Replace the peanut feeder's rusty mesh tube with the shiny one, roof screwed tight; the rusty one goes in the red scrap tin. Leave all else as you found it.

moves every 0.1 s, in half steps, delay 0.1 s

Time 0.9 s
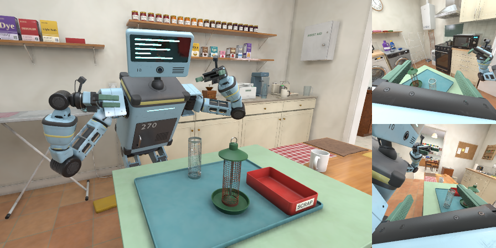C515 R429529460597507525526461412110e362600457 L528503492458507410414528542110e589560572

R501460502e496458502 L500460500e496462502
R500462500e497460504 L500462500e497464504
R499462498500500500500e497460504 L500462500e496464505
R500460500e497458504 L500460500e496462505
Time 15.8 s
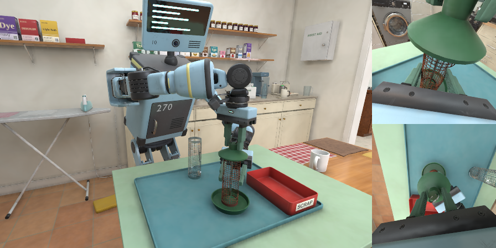C515 R537558394500600500454500589037e464512417 L536588391463542417409500541055e566570513

R500502500501532502500
hold
hold
R501500497500452500463
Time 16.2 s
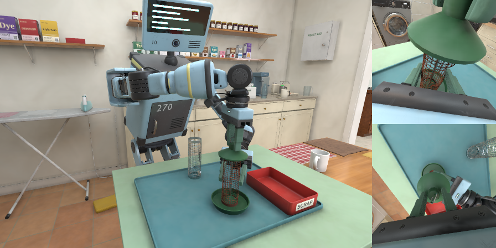C515 R537558394500600500477500597037e464512418 L536588391463542417409500541055e566570513

R502500499500404500500
R500500500502388499500
R500500500502386499500
R500500500502386499500
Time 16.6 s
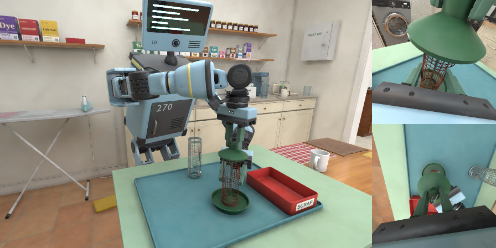C515 R537558394500600500416500554027e464512418 L536588391463542417409500541055e566570513

R502500499502386499500
R502500499500386500500
R502500499500386500500
R502500499502386499500
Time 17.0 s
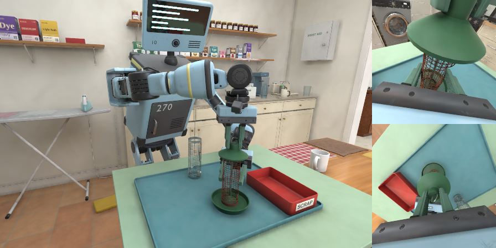C515 R537558394499600500404499471027e465512418 L536588391463542417409500540055e566570513

R502500499502386499500
R502500499502386499500
R502500499502386499500
R503500501504386498500
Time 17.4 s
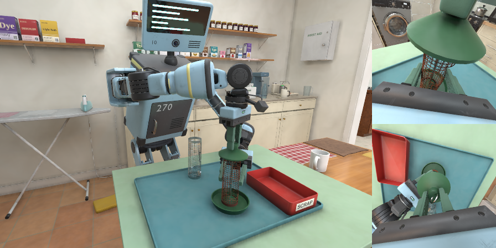C515 R537558394499600499449499414027e464512418 L536588391463542417409500540055e566570513

R503500501504386498500
R503500501504386498500
R503500501502386499500
R504500503502386499500
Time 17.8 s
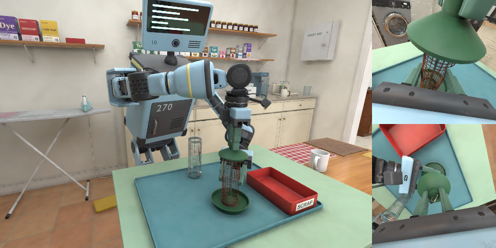C515 R536558393500600499531499405027e464512418 L536588391463542417409500541055e566570513

R504500503504386498500
R504500503504386498500
R503500501503386501500
R502500504503386501500
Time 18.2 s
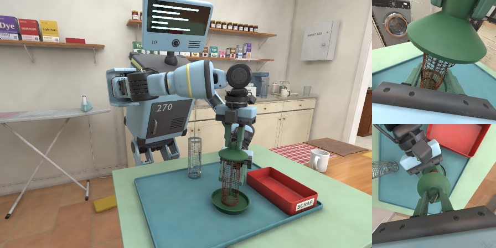C515 R537557393500600499592499461027e464512417 L536588391463542417409500541055e566570513

R502500504503386501500
R501500502503386501500
R501500502503386501500
R501500502502390499500
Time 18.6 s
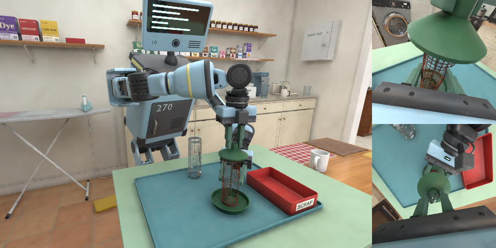C515 R537557393500600500590500544027e464512418 L536588391463542417409500541055e566570513

R501500502502424499500
hold
R501500502500494500500
hold
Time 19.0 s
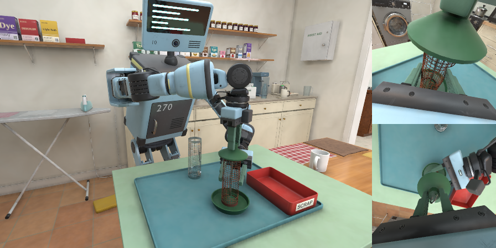C515 R537557393500600499562500578027e464512418 L536588391463542417409500541055e566570513

R501500502502504499510
R501500502502540499500
R500502500500584500500
R499502498498608501500
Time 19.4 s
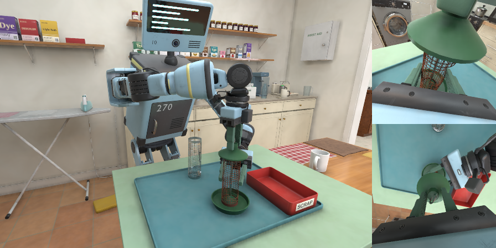C515 R537557394500600500583500556037e464513418 L536588391463542417409500541055e566570513

R499502498500612500500
R499500498500614500500
R499500498500614500500
R500500500500614500500
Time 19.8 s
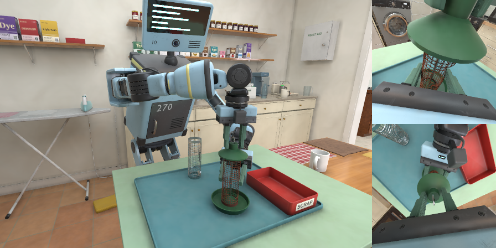C515 R537557394500600500597500475037e464513417 L536588391463542417409500541055e566570513

R500500500500614500500e502492499
R502502499500614500500
R502500499498614501500
R500500500498614501500
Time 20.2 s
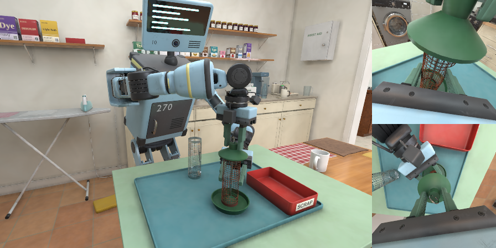C515 R537558394500600500544500410037e464512418 L536588391463542417409500541055e566570513

R500500500500614500500
R499500498500612500500
R499500498500612500500
R500500500498614501500
